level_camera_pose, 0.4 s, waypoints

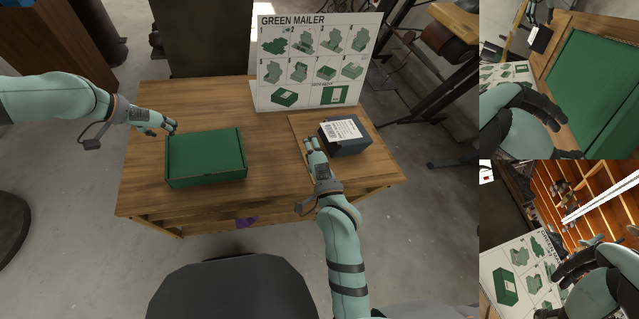R 210 434 280, 6 53 85, -26 -81 52, 35, tips 13 17 104, 18 63 105, 3 65 105. L -197 413 309, 0 97 26, -99 5 -16, 33, tips 13 -16 104, 18 -61 105, 4 -61 105. Base. Head -8 46. Camera 535, 3 87 49, 100 -4 0
R553608320506553585474419552035t500500500i500500500m500500500 L451603327500597526401505484033t500500500i500500500m500500500 B500500500 E500500

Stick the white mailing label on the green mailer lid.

R554608320508553585476419553037t500498500m500499500 L451603327500597526401504484032t500499500i500499500m500500499 E501500
